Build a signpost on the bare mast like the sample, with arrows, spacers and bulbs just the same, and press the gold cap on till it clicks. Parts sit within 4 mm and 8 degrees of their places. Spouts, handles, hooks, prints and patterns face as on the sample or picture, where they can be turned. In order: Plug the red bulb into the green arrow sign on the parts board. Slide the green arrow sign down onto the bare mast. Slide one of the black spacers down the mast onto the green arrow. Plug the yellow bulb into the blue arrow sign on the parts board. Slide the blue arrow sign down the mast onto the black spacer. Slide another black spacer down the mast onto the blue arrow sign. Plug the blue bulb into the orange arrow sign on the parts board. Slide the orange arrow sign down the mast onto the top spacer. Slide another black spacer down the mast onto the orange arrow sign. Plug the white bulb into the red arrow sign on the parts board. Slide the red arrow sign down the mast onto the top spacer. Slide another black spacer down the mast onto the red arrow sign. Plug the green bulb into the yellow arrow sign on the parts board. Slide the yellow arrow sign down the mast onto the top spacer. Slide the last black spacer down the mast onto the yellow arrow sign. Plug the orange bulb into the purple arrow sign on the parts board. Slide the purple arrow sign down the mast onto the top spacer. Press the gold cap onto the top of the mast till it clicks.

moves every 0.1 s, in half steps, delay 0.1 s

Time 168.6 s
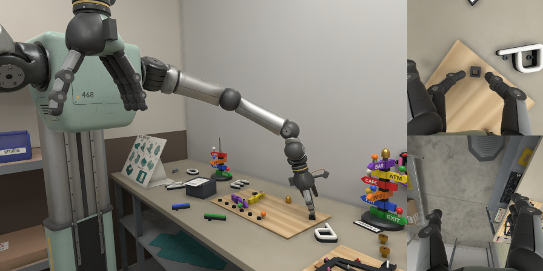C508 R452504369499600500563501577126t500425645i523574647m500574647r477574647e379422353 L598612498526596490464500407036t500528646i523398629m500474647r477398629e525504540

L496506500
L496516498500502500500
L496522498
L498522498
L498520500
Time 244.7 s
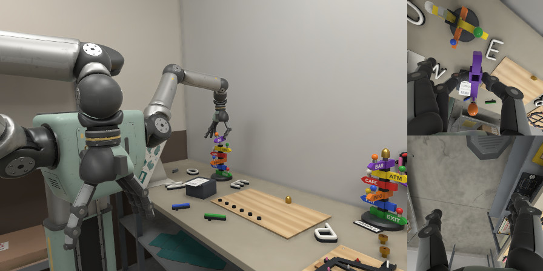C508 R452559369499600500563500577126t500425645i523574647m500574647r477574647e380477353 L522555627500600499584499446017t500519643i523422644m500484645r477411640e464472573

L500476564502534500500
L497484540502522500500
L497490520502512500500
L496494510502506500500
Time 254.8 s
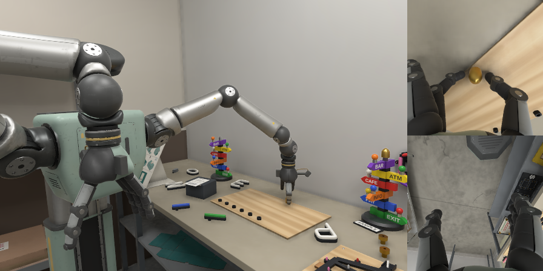C508 R452559369499600500563500577126t500425645i523574647m500574647r477574647e379476353 L589619540500600500475500403036t500528644i523400632m500474646r477397629e523501542

Lt500497501m500504501
Lt500497501m500504501
Lt500496500m500505500
Lt500495500m500506499
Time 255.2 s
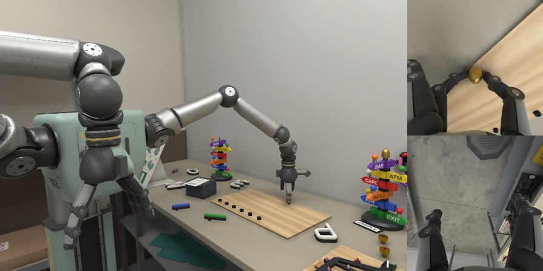C508 R452559369499600500563501577126t500425645i523574647m500574647r477574647e379476353 L589619540500600500475500403026t500523645i523400632m500479647r477397629e523501542

Lt500495500m500506500
Lt500494498m500511496r500501501
Lt500482492i500500499m500529485r500505504
Lt500470484i500503502m500544471r500506505
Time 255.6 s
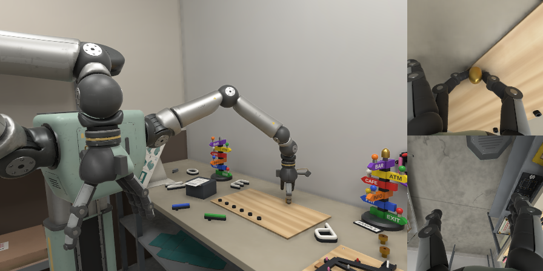C508 R452559369499600500563501577126t500425645i523574647m500574647r477574647e379476353 L589619540500600500475500403021t500521645i523400632m500482647r477398629e523501542

L498496500t500467482i500505504m500546468r500506505
L498482500i500505504m500546468r500506505
L496464500i500503502r500506505
L496444502498498500500i500502502r500507505
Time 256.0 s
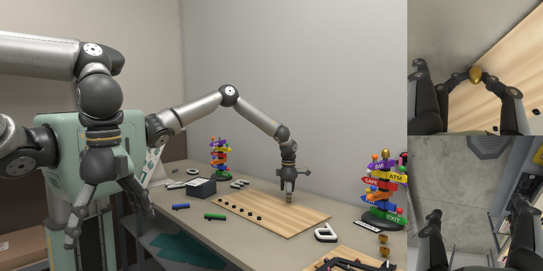C508 R452559369499600500563501577126t500425645i523574647m500574647r477574647e379476353 L589617540500600500475500403018t500519644i523408638m500483646r477405635e522500542

L492432510498494500500i500502501r500507504
L487430528500486500500
L479432547500476500500r500505503
L472424565500466500500i500498499r500507504
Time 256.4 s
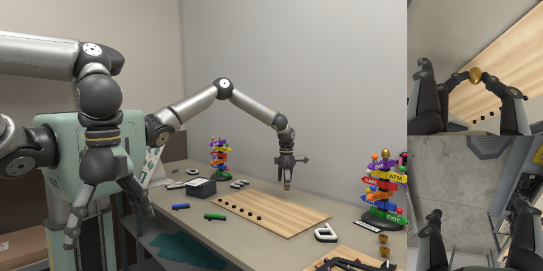C508 R452559369499600500563500577126t500425645i523574647m500574647r477574647e379476353 L587603544500600500483500401018t500519644i523414642m500483646r477413640e518492545

L464418579500460500500
L456414585500456500500
L450418583500458502500
L446420584500460502500
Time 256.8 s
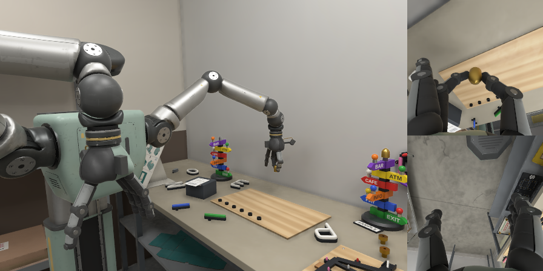C508 R452559369499600500563501577126t500425645i523574647m500574647r477574647e379476353 L580586562501600499514499401018t500519644i523412641m500483646r477419644e506484554

L444424584500460500500r500502501
L440428586502460500500e449476527
L436432586502460502500
L432436586500462502500
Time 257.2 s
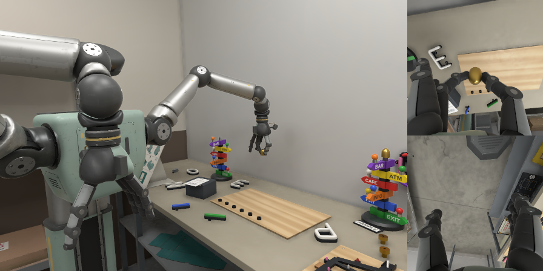C508 R452559369499600500563500577126t500425645i523574647m500574647r477574647e379477353 L568570580501600500543499410018t500519644i523412640m500483646r477420645e494477561

L428440586500462500500
L426444588500464500500
L424450588500466500500
L423456590500466500500
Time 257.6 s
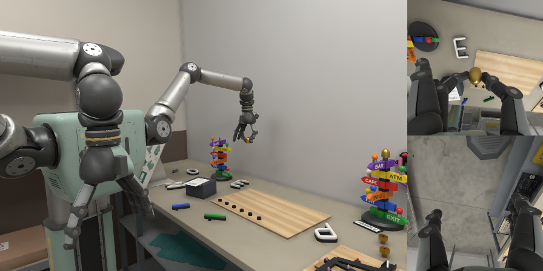C508 R451559369499600500563500577126t500425645i523574647m500574647r477574647e380477353 L553557600501600499566499425018t500519644i523412640m500483646r477421645e482472565

L423462590500466502500
L423470592500468502500
L423476594502470500500
L425486596502472500500
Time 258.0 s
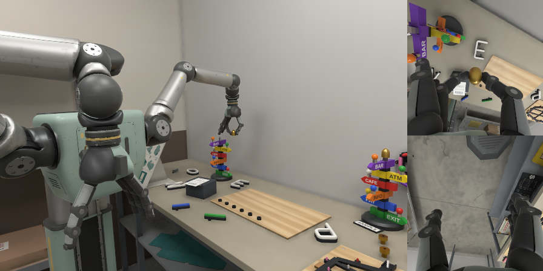C508 R452559369499600500563500577126t500425645i523574647m500574647r477574647e380477353 L536550620501600499583499444018t500519644i523412640m500483646r477421645e475471567

L429494596500472500500
L442506586500478502500
L458510573502484502500e521540525
L473510549502490500500
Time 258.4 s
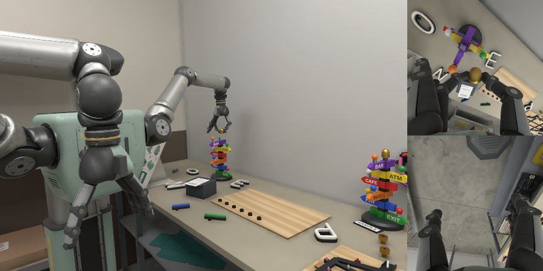C508 R451559369499600500563500577126t500425645i523574647m500574647r477574647e380477353 L523550640500600500592499461018t500519644i523412640m500483646r477421645e476475572

L485506526500494500500
L488500512
L492500506502498500500
L494500504
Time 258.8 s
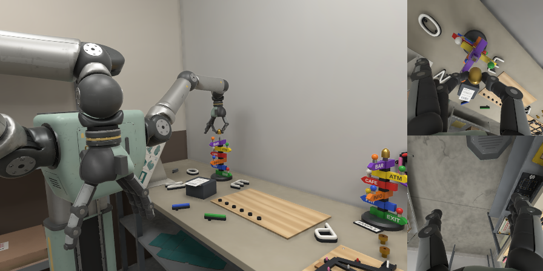C508 R452559369499600500563500577126t500425645i523574647m500574647r477574647e380477353 L520551646500600500594500465018t500519644i523412640m500483646r477421645e478480575

hold
hold
hold
hold
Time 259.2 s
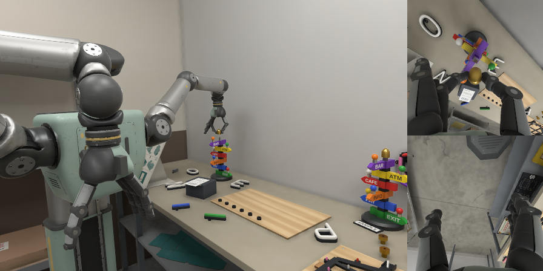C508 R452559369499600500563501577126t500425645i523574647m500574647r477574647e380477353 L520552646501600500594500465018t500519644i523412640m500483646r477421645e478481576

hold
hold
L500502512498500500500
L505506522496500502500
L507514524496500502500
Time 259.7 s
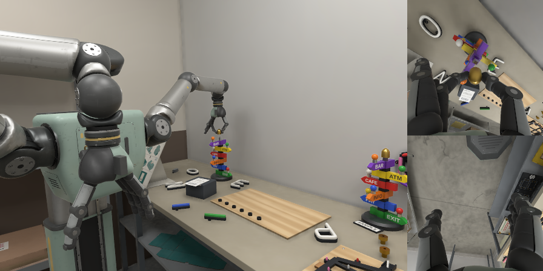C508 R451559369499600500563500577126t500425645i523574647m500574647r477574647e380477353 L520552648500600499594499465018t500519644i523412640m500483646r477421645e479482576

L507518520
L500516512498500500500
L496514502
L494514498
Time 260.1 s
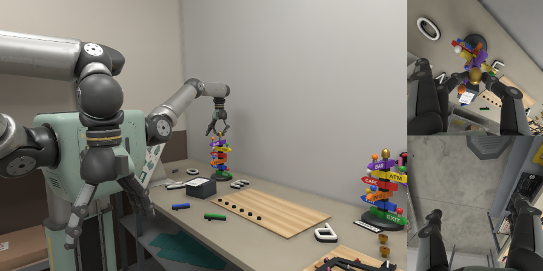C508 R452559369499600500563501577126t500425645i523574647m500574647r477574647e380477353 L522556652499600497594500465018t500519644i523412640m500483646r477421645e485489578

L496512498
L498512500
L498516502
L498520502
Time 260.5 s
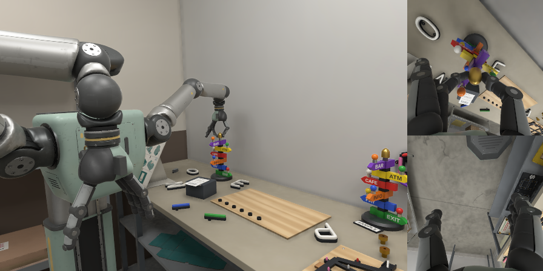C508 R451559369499600500563500577126t500425645i523574647m500574647r477574647e380477353 L521558651499600497594500465018t500519644i523412640m500483646r477421645e484490579

L498524502500500500500
hold
hold
L500522502
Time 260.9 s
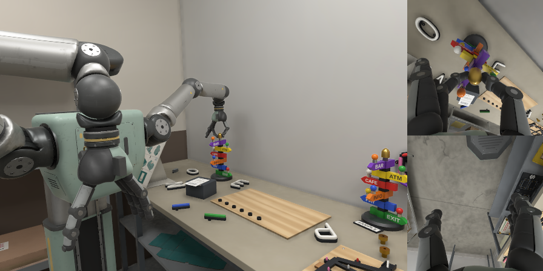C508 R451560368499600500563500577126t500425645i523574647m500574647r477574647e380476353 L521558651500600498594499465018t500519643i523412640m500483646r477421645e483489579

hold
L500520502
L498510500
L498500500498500502500
L498496500
L496494500
L496494500
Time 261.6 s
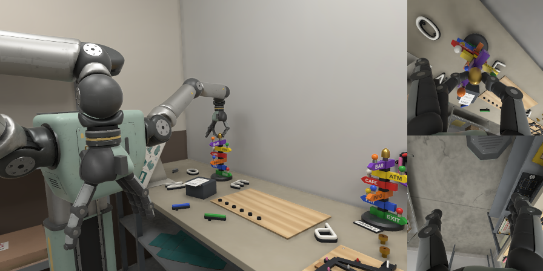C508 R452559369499600500563501577126t500425645i523574647m500574647r477574647e380477353 L521558651499600497594500465018t500519643i523412640m500483646r477421645e484489578

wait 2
Lt500483493m500527487
Lt500499500m500501500
Lt500501500m500500501
Lm500500499
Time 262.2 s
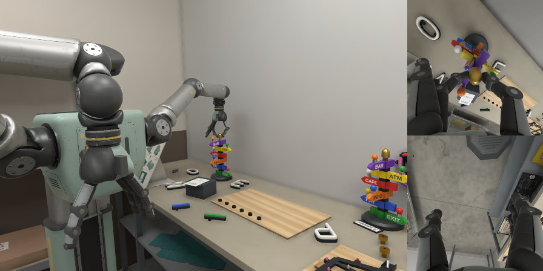C508 R452559369499600500563501577126t500425645i523574647m500574647r477574647e380477353 L521558651499600497594500465020t500520644i523412640m500482646r477421645e484489578

Lt500500499m500500499
Lt500500499m500500499
Lt500504500m500496500r500498499
Lt500510500i500493495m500490500r500488493
Lt500512500i500491493m500489500r500483490
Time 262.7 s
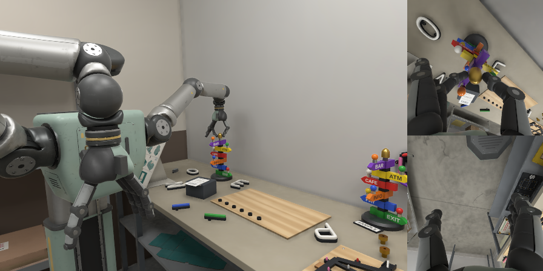C508 R452559369499600500563501577126t500425645i523574647m500574647r477574647e380477353 L521558651499600498594500465027t500523644i523411640m500479646r477420644e484489578

Lt500508500i500493495m500492500r500483489
Lt500503500r500489492
Li500496497m500499500r500494495
L498490498t500500501i500496496r500496496
